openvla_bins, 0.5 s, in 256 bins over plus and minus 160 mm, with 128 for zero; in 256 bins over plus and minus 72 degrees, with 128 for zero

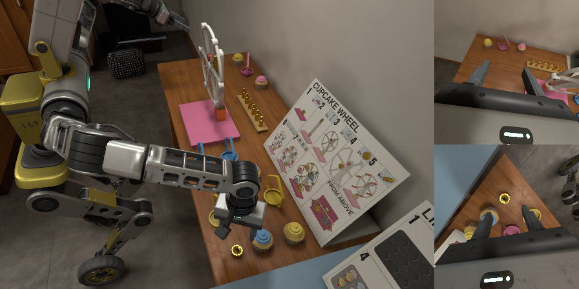R 52 219 734, 0 71 70, -96 -20 20, 62. L -132 -475 1160, 75 20 63, 33 71 -63, 70. Base. Camera 768, 0 -72 -70

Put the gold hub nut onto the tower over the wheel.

130 146 135 128 131 131 144 128 128 128 128 128 128 162 128 128 128
